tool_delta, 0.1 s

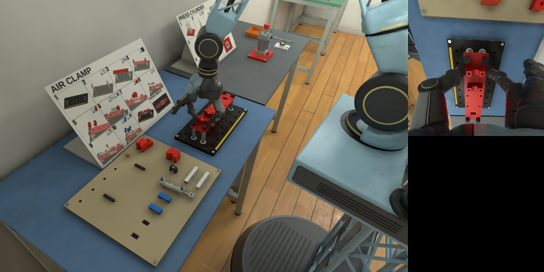R 28 598 735, -2 100 -1, -87 -1 50, 44, tips 0 -35 175, 30 107 170, 0 33 178, -30 108 169. Camera 1547, 3 68 73, 100 -5 0

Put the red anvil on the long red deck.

R500500490500500500504t500497500i500516489m500503500r500515489
